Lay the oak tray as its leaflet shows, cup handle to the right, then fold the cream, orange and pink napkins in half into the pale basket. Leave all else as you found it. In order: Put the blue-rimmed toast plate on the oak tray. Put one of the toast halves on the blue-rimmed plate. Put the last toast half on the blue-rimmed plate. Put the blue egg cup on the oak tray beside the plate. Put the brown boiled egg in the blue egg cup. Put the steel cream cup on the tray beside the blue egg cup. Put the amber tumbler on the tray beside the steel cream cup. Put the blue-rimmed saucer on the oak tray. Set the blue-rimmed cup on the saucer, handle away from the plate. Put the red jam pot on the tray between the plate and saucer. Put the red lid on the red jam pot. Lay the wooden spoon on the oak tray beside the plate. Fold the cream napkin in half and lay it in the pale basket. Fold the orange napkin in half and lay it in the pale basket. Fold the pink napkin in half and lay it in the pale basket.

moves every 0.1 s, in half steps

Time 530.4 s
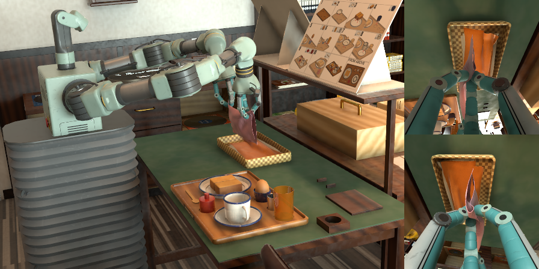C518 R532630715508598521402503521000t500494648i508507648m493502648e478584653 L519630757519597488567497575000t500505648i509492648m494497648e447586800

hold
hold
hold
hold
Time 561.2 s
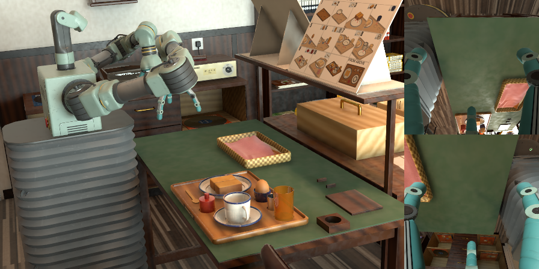C518 R468624727501599515402498521142t500418646i571541647m429541647e475579650 L446624802509599488567502575142t500582646i571459646m429459647e406587865

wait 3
R497498500
L499498499
L500498497
R499500499
hold
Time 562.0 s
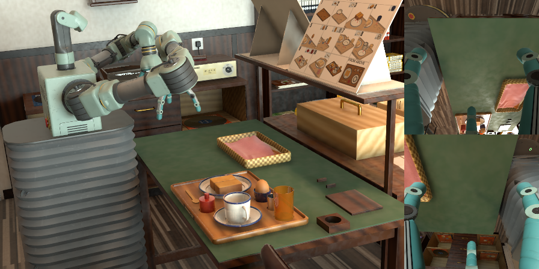C518 R468624727501599515402498521142t500418646i571541647m429541647e475579650 L446624802509599489567502574142t500582646i571459646m429459647e406587865

hold
hold
hold
hold
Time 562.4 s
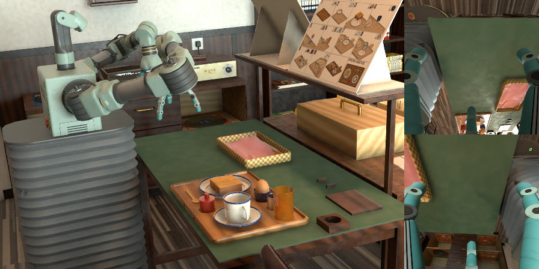C518 R468625727501599515402498521142t500418646i571541647m429541647e475579650 L446624801509599489567502575142t500582646i571459646m429459647e406587865

hold
hold
hold
hold
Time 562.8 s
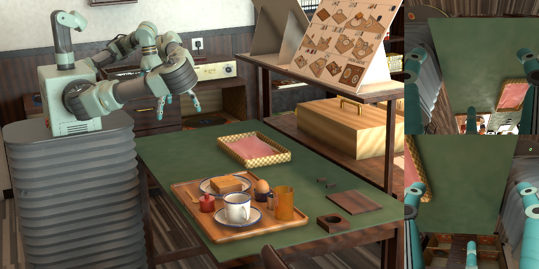C518 R468625727501599515402498521142t500418646i571541647m429541647e475579650 L446624801509599489567502574142t500582646i571459646m429459647e406587865

done
